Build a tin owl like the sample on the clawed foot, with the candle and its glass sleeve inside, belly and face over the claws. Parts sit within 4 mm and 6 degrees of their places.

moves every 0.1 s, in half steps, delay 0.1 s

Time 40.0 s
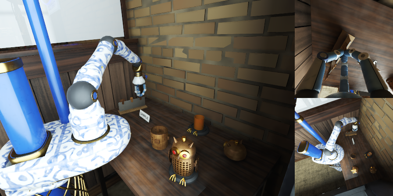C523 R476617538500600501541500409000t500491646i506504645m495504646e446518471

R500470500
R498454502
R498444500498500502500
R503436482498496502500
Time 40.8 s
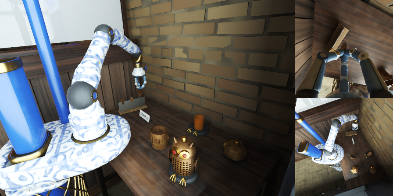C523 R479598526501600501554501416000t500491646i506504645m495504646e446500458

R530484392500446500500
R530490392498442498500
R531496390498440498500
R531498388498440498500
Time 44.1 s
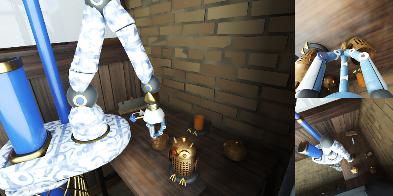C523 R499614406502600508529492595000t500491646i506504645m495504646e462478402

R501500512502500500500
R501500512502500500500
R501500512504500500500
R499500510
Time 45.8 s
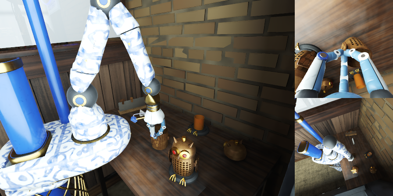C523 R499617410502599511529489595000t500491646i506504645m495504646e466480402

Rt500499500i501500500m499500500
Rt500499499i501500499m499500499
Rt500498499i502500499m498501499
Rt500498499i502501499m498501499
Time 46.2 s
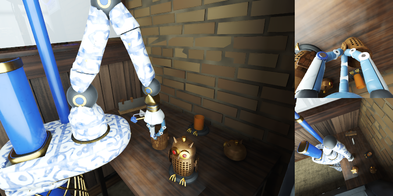C523 R499618410502599511529489595004t500488646i508506645m493506646e466480402

R500498498t500497500i502501500m497502500
R498498496t500499500i502501500
R498496496m497501500
R498492496m499500500
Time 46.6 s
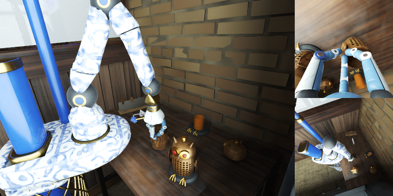C523 R499617410502599511529489595009t500487646i510507645m490507646e466480402

R500486498m500499500
R500482498500500502500
R500486500m499500500
R500494500t500499501i501500501m498501501
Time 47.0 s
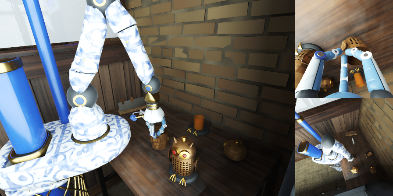C523 R499614409501599511529489595009t500487646i510507645m490507646e462478402

R498500500500500500500i502500501
Rm498500501
R500498500t500497500i504502500m496501500
R500484502t500491500i508504501m492504500
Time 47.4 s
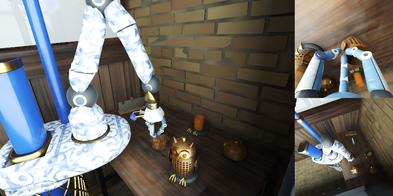C523 R499614409501599511530489595013t500485647i512507646m487508647e462478402

R500466504500502500500t500487500i512507501m488506500
R498446520500508500500
R497438540500518502500
R494454572500532504500m498502500
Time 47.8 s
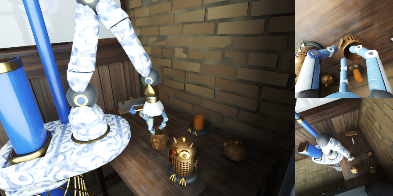C523 R499605413502599511535489593038t500473647i524514647m476513647e451475402

R493476596500548506500
R486492609499558508500
R477498611499562508500
R467500610502564506500
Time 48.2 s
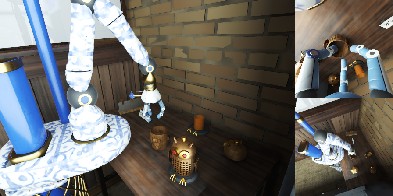C523 R496602434501600508568494573040t500472647i524514647m476514647e449475407

R462502607502564506500
R456502605502566506500
R454502603502566506500
R448502600500564506500
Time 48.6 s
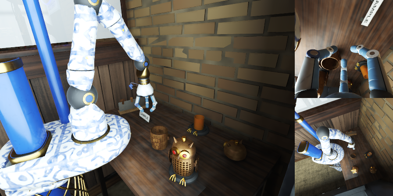C523 R487602455502600506594497534040t500472647i524514647m476514647e448476416

R446500600500564506500e482512555
R444500598500566506500
R442502596500566504500
R442502596500564504500
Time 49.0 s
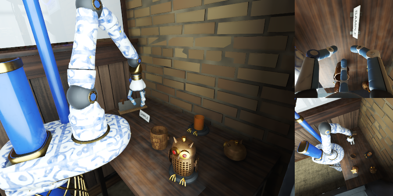C523 R476602475501600503599499489040t500472647i524514647m476514647e444479428

R440500596500564504500
R439500594500566504500
R439500592500566502500
R439500592500564502500
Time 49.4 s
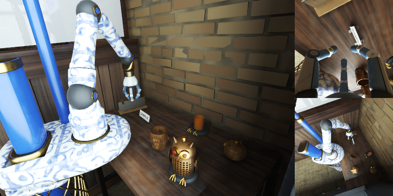C523 R464602495501600501583500445040t500472647i524514647m476514647e438484439

R437500591500564502500
R437502593500562502500
R437504591500556502500
R446512582500540502500
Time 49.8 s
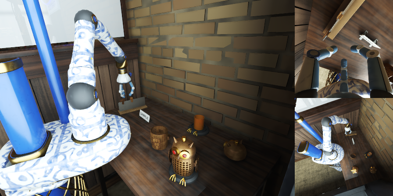C523 R451603514501600499552499415040t500472647i524514647m476514647e429492451

R455522567502526502500
R473530542502514500500
R486528521
R496518506
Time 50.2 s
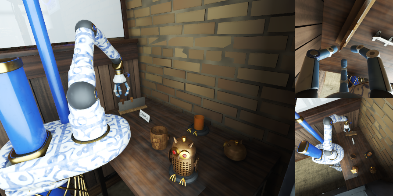C523 R444608524500600499541499409040t500472647i524514647m476514647e426499459

hold
hold
hold
R504514500t500503500i497498499m502498500
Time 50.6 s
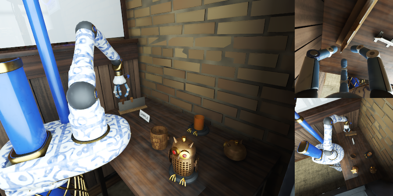C523 R444609524500600500541500409040t500472647i524514647m476514647e426499459

R504528498502498502500t500505500i495497499m504497500
R504534498t500505500m504497500
R502530498t500505500i496498500m504498500
R502518500t500505500i496498500m505498500
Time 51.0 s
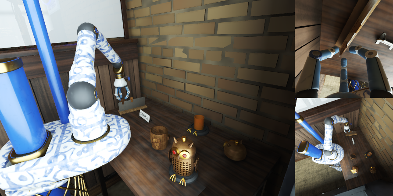C523 R444615524499600500542500409029t500478647i520512646m480511647e427502461

R500506500t500505500i496498500m504498500
Rt500505500i496498500m504497500
Rt500505500i496498500m504497500
Rt500505500i496498500m505497500
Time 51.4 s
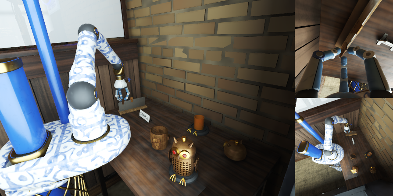C523 R444616524499600500542501409018t500484647i515509646m485509647e427502462

Rt500505500i496497500m505497500
Rt500505500i496497500m505497500
Rt500505500i496497500m505497500
Rt500505500i496497500m505497500
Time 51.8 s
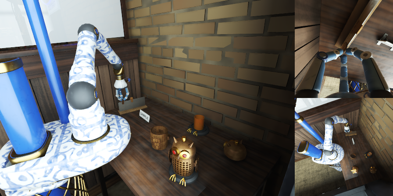C523 R444616524499600500542501409007t500490647i511507647m490506647e427502462

Rt500500499i495497500m500500499
Ri495497500
Ri494496499
Rt500506498i496497497m506496497
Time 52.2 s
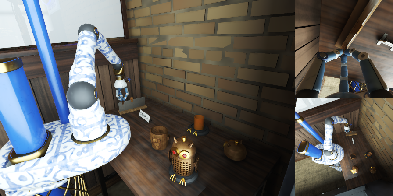C523 R445616523499600500542501409005t500489647i507505648m491506646e427502462

Rt500512495i490493492m514492493
Rt500517491i485489487m519488488
Rt500516491i484488487
R500498500i483489487m517489488
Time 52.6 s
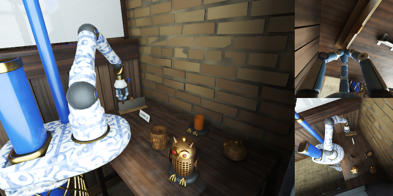C523 R444616524499600500542501409000t500491646i506504646m495505645e427502462

R500486500t500515492
R500470500
R500454502
R500444500
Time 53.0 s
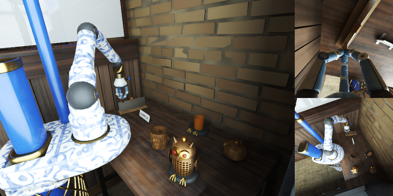C523 R444611524499600501542501409000t500492646i506505646m495505645e427500460

R513444485498502500500
R533448464498504500500
R553464438498510500500
R564480421498516500500
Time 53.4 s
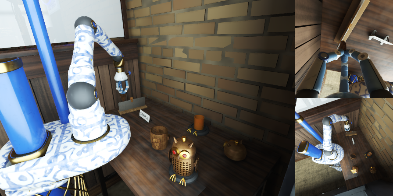C523 R450601517500600500539500408000t500492646i506505646m495505645e429493452

R569490413496520502500
R571492411496522502500
R571492411496524500500
R569492411496524500500
